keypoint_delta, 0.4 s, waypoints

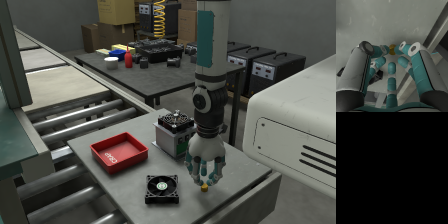R 101 518 616, 0 100 0, -3 0 -100, 26, tips 0 -21 147, 20 -7 147, 12 17 147, -13 17 147, -20 -7 147. Base. Camera 566, 0 44 90, 100 1 0

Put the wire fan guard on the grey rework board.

R464395605511500503490501497t500499500i500500500m500500500r500500500l499500500
